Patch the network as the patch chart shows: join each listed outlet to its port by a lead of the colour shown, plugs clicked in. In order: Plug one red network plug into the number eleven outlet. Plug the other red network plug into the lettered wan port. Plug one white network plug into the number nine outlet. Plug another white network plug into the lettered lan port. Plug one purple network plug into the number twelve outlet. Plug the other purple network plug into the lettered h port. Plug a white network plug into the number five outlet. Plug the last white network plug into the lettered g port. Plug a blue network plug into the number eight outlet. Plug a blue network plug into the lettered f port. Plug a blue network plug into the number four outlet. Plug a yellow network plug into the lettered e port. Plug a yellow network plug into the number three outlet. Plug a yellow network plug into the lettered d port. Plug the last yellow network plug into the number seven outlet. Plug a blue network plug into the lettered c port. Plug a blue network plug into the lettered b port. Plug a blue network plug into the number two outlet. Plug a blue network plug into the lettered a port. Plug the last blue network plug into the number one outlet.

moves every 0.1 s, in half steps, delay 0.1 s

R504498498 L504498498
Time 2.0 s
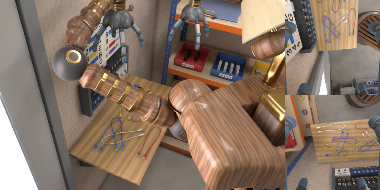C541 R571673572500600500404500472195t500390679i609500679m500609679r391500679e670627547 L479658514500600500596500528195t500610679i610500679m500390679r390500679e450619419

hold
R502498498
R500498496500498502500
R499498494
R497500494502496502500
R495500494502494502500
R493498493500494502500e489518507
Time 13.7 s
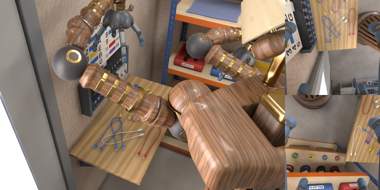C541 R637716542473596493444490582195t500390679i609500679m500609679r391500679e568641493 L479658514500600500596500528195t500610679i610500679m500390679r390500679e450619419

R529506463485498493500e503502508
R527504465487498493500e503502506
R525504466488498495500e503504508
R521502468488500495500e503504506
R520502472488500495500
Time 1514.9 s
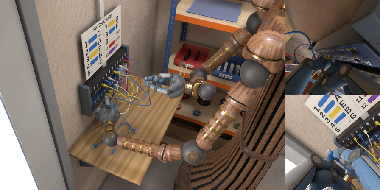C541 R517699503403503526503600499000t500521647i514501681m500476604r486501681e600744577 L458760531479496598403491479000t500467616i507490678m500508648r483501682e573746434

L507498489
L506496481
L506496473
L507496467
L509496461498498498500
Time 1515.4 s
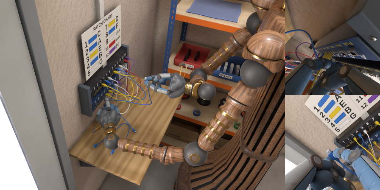C541 R517699503403503526503600499000t500521647i514501681m500476604r486501681e600744577 L459760526479496598403491478000t500467617i507490678m500508648r483501682e575746432

L512496457498498496500
L520496452497496494500
L528494453497492492500
L536492455495488488500
L542490458493488485500
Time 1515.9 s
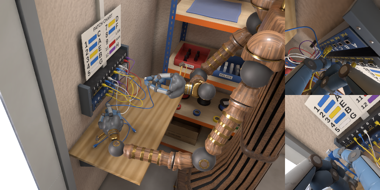C541 R517699503403503525503600499000t500521647i514501681m500476604r486501681e600744577 L464759513473500596404497473000t500467616i507490678m500508648r483501682e584749427

L545490462492490483500
L545494468490492479500
L540496474490496475500e535494467
L534498479489500471500
L531500483487504469500
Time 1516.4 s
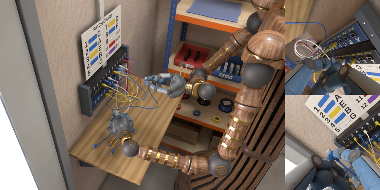C541 R518699503403503526503600499000t500521647i514501681m500476604r486501681e600744577 L475758503466514593408513464000t500467617i507490678m500508648r483501682e602753423

L527500488487506467500
L523502490489508467500
L523502492489508467500
L525504492489506467500
L527504492489504467500
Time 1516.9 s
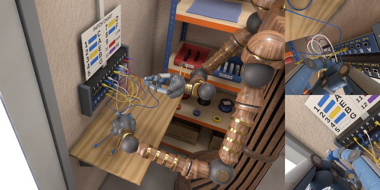C541 R517699503403503526503600499000t500521647i514501681m500476604r486501681e600744577 L482760499478534592414538465000t500466616i507490678m500508648r483501682e598744409

L527506490489502467500
L531510491491502467500
L534514493491500467500e484480481
L534514493491500467500
L534516493491498467500
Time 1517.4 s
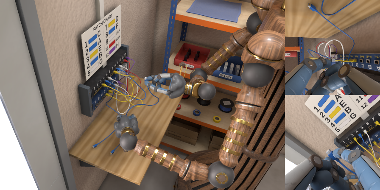C541 R517699503403503526503600499000t500521646i514501681m500476605r486501681e600744577 L489764497490546588429559462000t500467617i507490678m500508648r483501682e594737400

L534518493491498467500
L532520493491498467500
L530524493491498467500
L530530497491500471500
L526536498492500473500
